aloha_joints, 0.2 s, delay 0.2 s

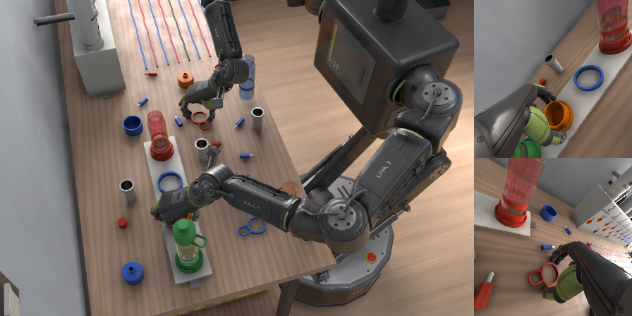R joints 82 54 -118 128 31 -87 127, 390 -264 14, 0 0 -100, 77 -64 0, 54, tips 15 12 124, 24 81 125, 6 81 125, -10 40 66, -21 39 59. L joints 75 26 -93 83 54 -47 40, 574 42 36, 0 0 -100, -87 50 0, 65, tips 15 -7 124, 24 -87 125, 6 -87 125, -10 -40 66, -22 -39 60. Torso joints 415. Base. Camera 700 644 1120, -25 -53 -81, -90 43 0
[1.302, 0.458, -1.628, 1.451, 0.938, -0.827, 0.699, 0.68, 0.015, -0.007, 0.124, 0.024, -0.087, 0.125, 0.006, -0.087, 0.125, -0.010, -0.040, 0.066, -0.022, -0.039, 0.060, 1.428, 0.949, -2.064, 2.230, 0.549, -1.527, 2.223, 0.56, 0.015, 0.012, 0.124, 0.024, 0.081, 0.125, 0.006, 0.081, 0.125, -0.010, 0.040, 0.066, -0.021, 0.039, 0.059, 0.415, 0.000, 0.000, 0.000]

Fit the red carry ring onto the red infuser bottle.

[1.302, 0.458, -1.628, 1.452, 0.938, -0.827, 0.698, 0.68, 0.015, -0.006, 0.124, 0.024, -0.087, 0.125, 0.006, -0.087, 0.125, -0.010, -0.040, 0.065, -0.021, -0.039, 0.060, 1.426, 0.949, -2.064, 2.227, 0.550, -1.523, 2.221, 0.45, 0.015, 0.017, 0.124, 0.024, 0.075, 0.125, 0.007, 0.076, 0.125, -0.010, 0.041, 0.066, -0.021, 0.039, 0.059, 0.415, 0.000, 0.000, 0.000]
